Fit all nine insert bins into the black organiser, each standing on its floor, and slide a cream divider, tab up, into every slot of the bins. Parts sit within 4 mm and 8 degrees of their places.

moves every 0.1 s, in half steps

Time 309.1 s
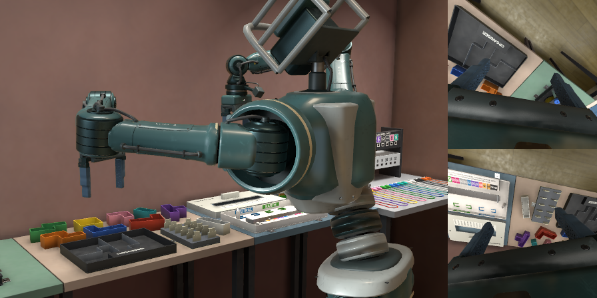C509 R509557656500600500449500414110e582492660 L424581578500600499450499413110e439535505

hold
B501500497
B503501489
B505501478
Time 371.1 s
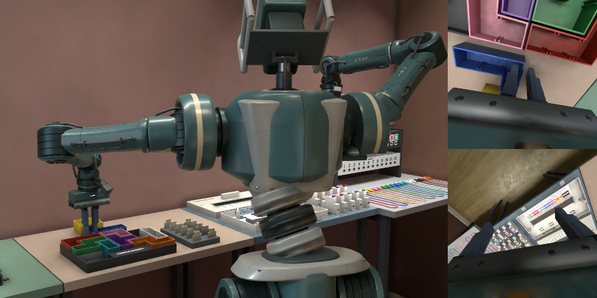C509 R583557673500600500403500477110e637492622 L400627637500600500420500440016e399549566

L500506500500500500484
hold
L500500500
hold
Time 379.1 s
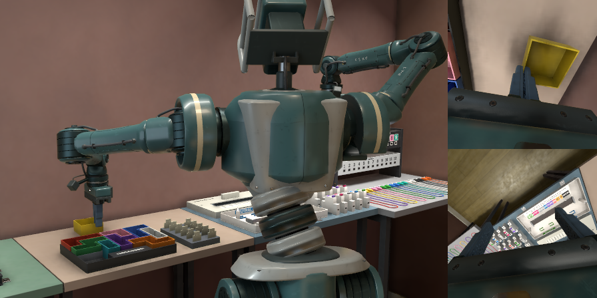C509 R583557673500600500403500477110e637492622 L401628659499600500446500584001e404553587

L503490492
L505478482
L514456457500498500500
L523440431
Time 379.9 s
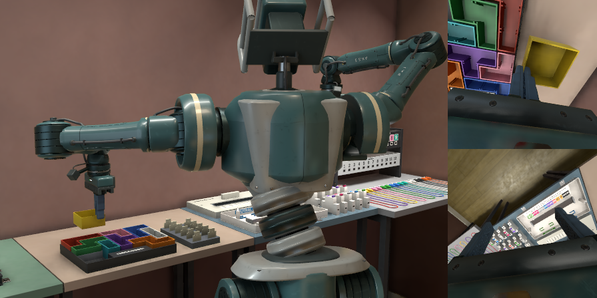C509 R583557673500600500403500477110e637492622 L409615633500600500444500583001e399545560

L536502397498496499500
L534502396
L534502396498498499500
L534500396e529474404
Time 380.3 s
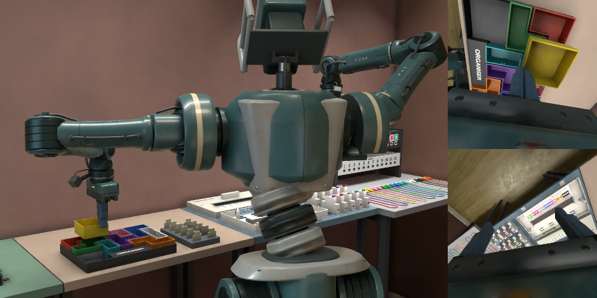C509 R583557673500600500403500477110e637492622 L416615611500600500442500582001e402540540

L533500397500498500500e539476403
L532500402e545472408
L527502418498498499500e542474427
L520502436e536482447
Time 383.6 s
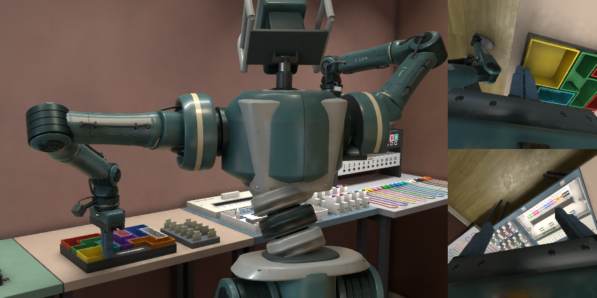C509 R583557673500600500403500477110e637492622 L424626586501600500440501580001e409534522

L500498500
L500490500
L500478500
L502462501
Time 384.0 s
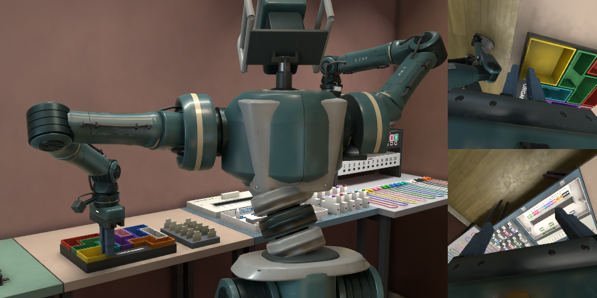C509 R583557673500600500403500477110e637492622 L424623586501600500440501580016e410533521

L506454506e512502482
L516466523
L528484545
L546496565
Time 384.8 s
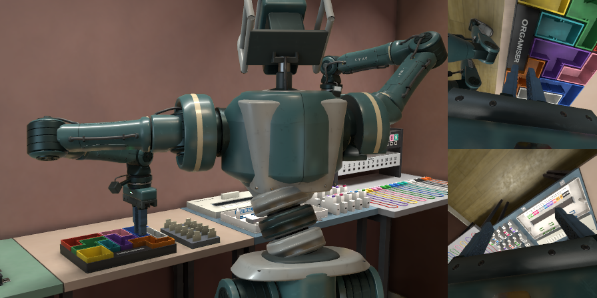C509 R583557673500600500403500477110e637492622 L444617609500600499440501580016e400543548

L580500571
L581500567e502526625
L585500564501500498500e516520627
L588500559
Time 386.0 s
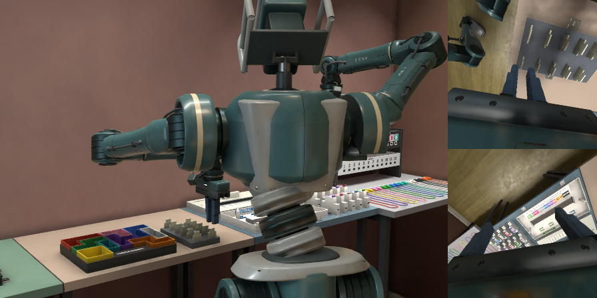C509 R583557673500600500403500477110e637492622 L490618636500600499440500580016e420558611

hold
L498500499
hold
L500502500
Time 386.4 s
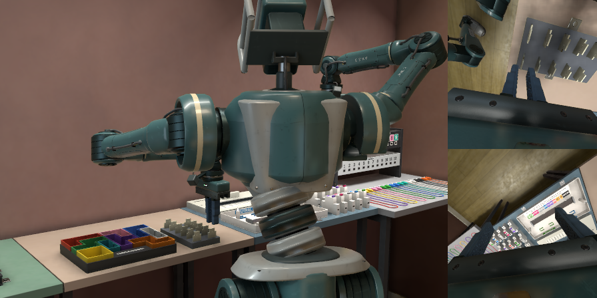C509 R583557673500600500403500477110e637492622 L490618636500600500440501580016e420558611

L498514499
L497526498e501504498
L497528498
L500524500
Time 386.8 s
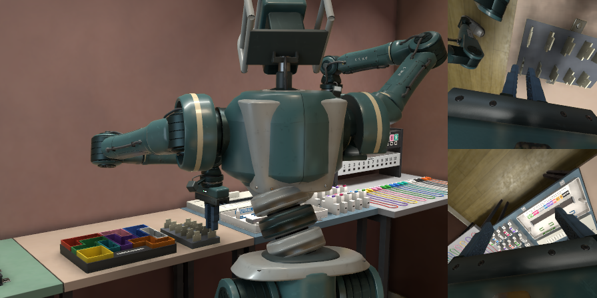C509 R583557673500600500403500477110e637492622 L490623635500600499440501580016e420559610

L500516500
hold
hold
L500500500499500502484
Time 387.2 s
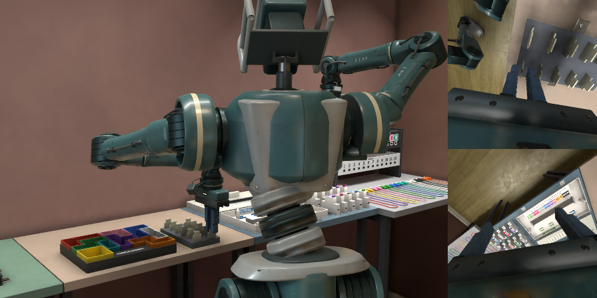C509 R583557673500600500403500477110e637492622 L490625636500600499440501580016e420560610

hold
hold
hold
L500498500
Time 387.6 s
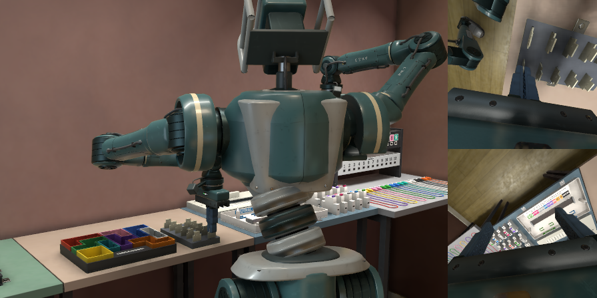C509 R583557673500600500403500477110e637492622 L490625636500600499441501580001e420560610

L500490500
L500478500
L500456500
L495438497
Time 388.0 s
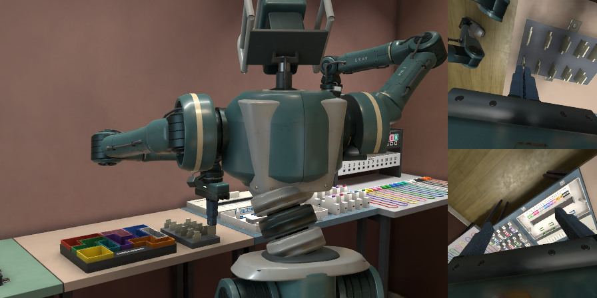C509 R583557673500600500403500477110e637492622 L490618636500600499440500580001e420558611

L476444489
L456464479
L431482470
L413496461
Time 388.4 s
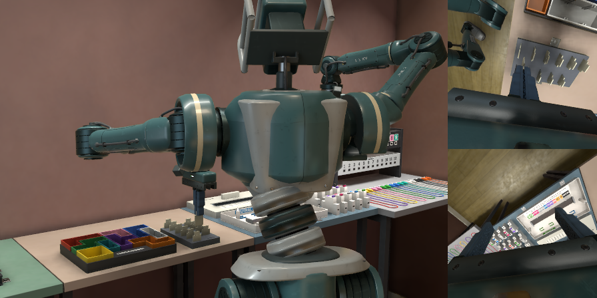C509 R583557673500600500403500477110e637492622 L478610631500600499440500580001e412552602

L404500457
L402502456
L402502456
L402500456
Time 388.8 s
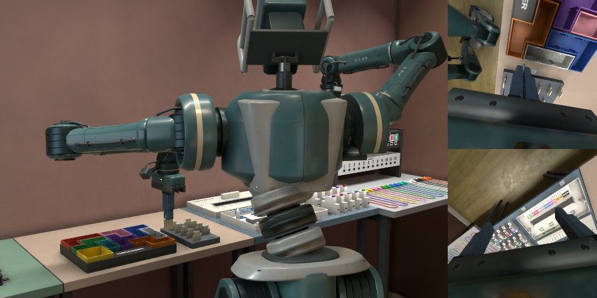C509 R583557673500600500403500477110e637492622 L460611622500600499440501580001e401549576

L402500456
L401500455
L402500453
L403500454
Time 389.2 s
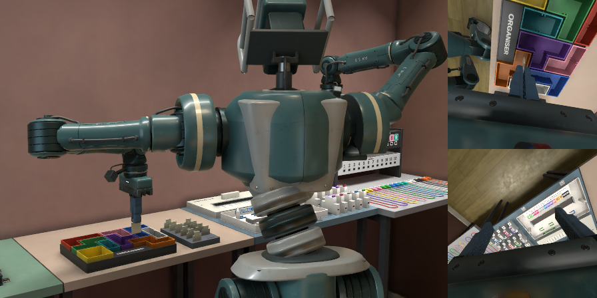C509 R583557673500600500403500477110e637492622 L436611612501600499440501580001e400543550

L410500459
L425500466
L450504477e511496462
L473508487
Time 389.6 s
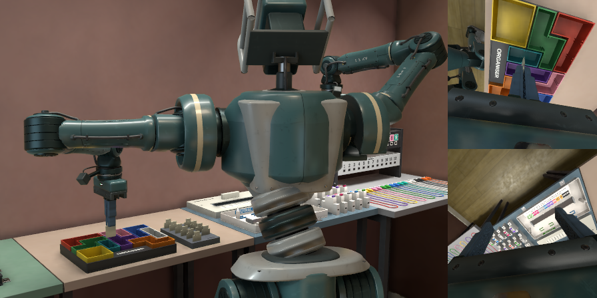C509 R583557673500600500403500477110e637492622 L422611606501600499440501580001e403539536

L489516495
L498520499
L500514500
hold
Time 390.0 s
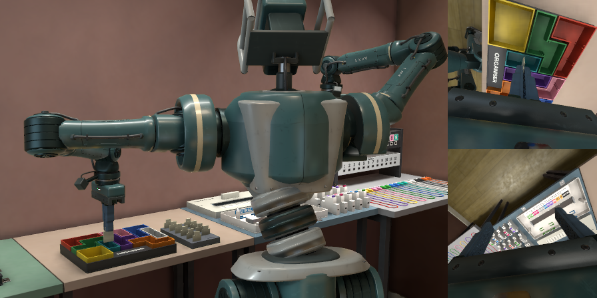C509 R583557673500600500403500477110e637492622 L421614605500600499440501580001e403540535

hold
hold
L501504503500502500500
L501506503
L499510502
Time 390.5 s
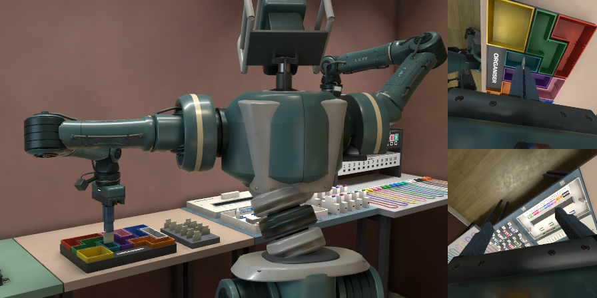C509 R583557673500600500403500477110e637492622 L421615606500600499441501581001e403540536

L500512500
L500512500
L500510500
hold
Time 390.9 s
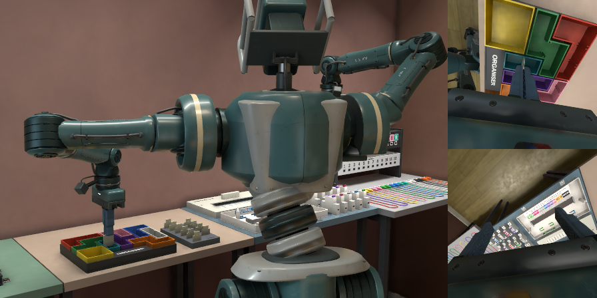C509 R583557673500600500403500477110e637492622 L421618606500600499441501581001e403540537

hold
hold
L500514500
L500530500
L498534499
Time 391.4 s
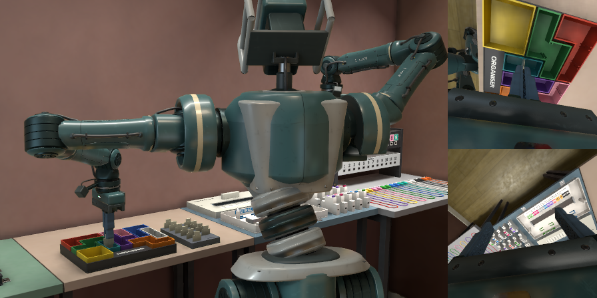C509 R583557673500600500403500477110e637492622 L421621606500600499441501581001e402540538

L500530500
L500520500
L500512500
L500506500
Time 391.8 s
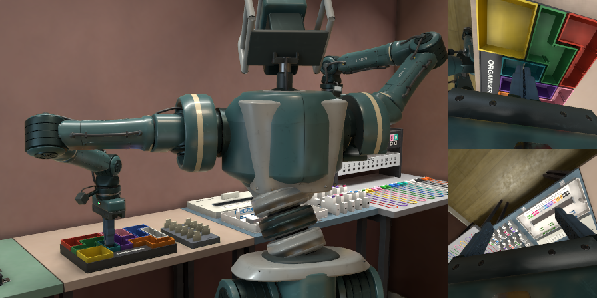C509 R583557673500600500403500477110e637492622 L421624606500600499441501581001e402541539

L500504500
hold
hold
L500502500500500500515
L500500500
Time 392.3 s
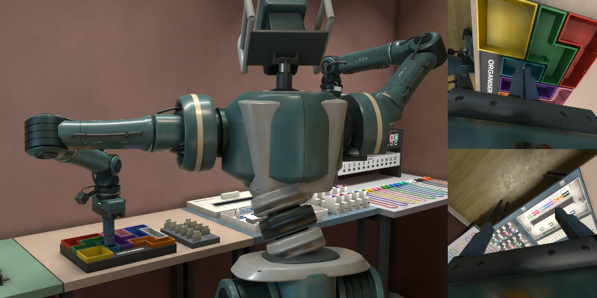C509 R583557673500600500403500477110e637492622 L421624606500600499441501581001e402541539

L500490500
L500478500
L503468502
L509466508
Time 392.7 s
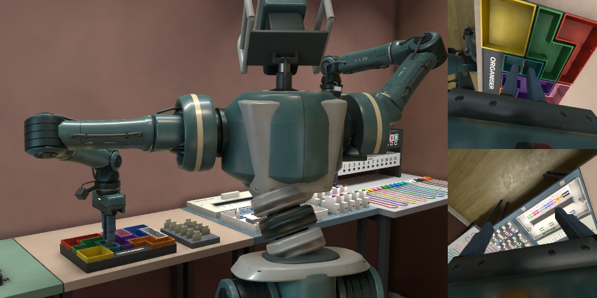C509 R583557673500600500403500477110e637492622 L421620606500600499441501581016e402540538

L523478524
L541492540
L558498557
L571500567
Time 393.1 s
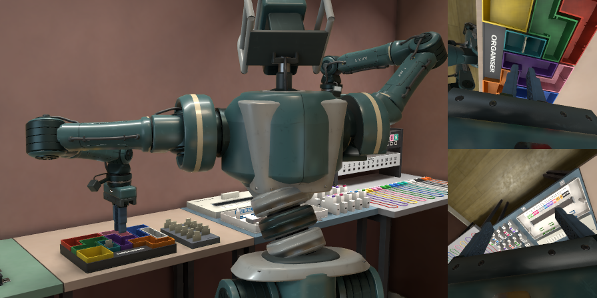C509 R583557673500600500403500477110e637492622 L429617614500600499441501581016e400543548

L575502572e489518609
L574500574e498516610
L572498573
L574502569501498498500
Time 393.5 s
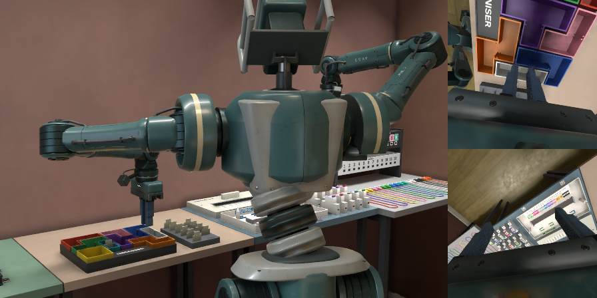C509 R583557673500600500403500477110e637492622 L446617629500600499441501581016e400548572

L575500572
L571500570
L562500559
L551500547
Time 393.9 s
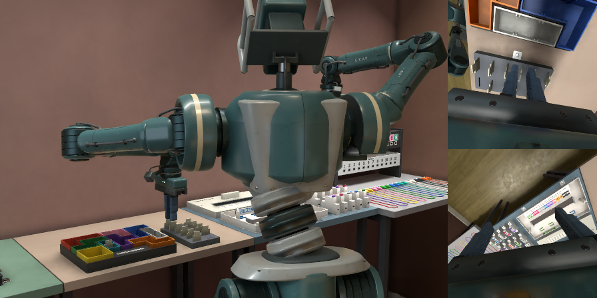C509 R583557673500600500403500477110e637492622 L461617644500600499440501580016e407552593

L529504528
L511506512
L502506504
hold
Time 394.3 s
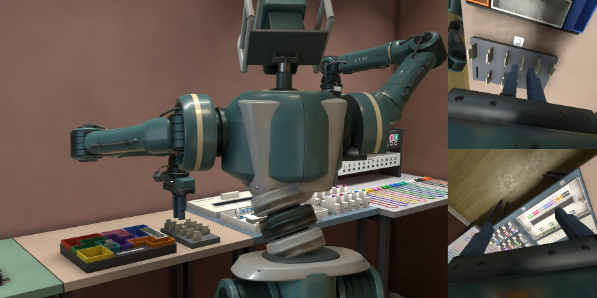C509 R583557673500600500403500477110e637492622 L465618647500600499440500580016e409553598

hold
hold
L501514498
L501526498e502506501
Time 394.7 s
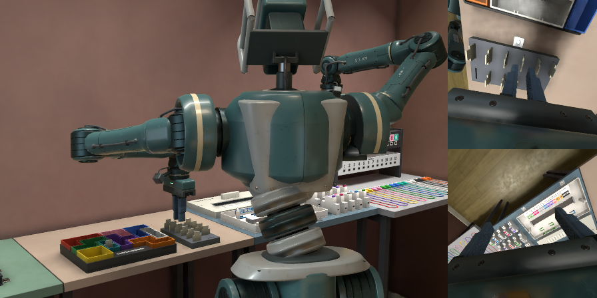C509 R583557673500600500403500477110e637492622 L465620647500600499441500580016e410554598

L500530500e504504505
L500526500
L500514500
L498506499500500500484
